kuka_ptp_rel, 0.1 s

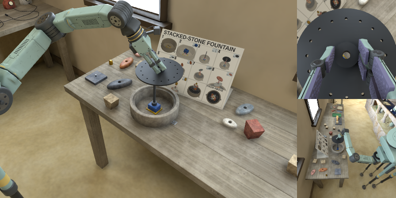R joints -16 111 74 89 86 77 -33, 744 -371 279, 38 -40 -83, -72 -69 0, 40. Torso joints 618. Base. Camera 123 -852 785, 57 49 -66, 65 -76 0

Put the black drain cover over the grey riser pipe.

PTP_REL {A1 -1.15, A2 -0.47, A3 -0.10, A4 1.10, A5 0.06, A6 -0.31, A7 -0.22}
GRIP(30.7)
